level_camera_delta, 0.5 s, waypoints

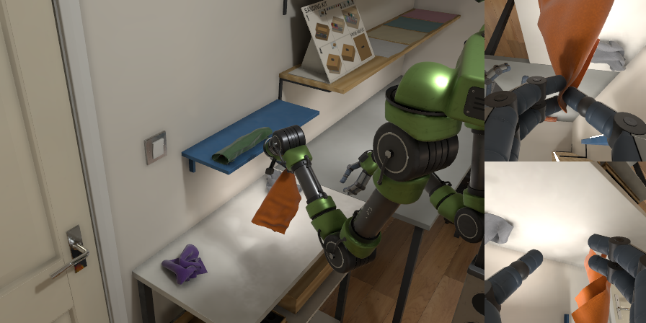R 384 922 1445, -62 78 -2, 12 7 -99, 44, tips 0 -31 145, 12 30 146, -12 30 146. L 159 794 1356, 35 79 51, -82 -1 57, 0, tips 0 6 143, 12 -8 145, -12 -7 145. Camera 1093, 1 50 87, 100 -1 0

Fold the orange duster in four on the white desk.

R500500500500500500501t500500500i500499500m500500500 L500500500t500494498i500505498m500505498
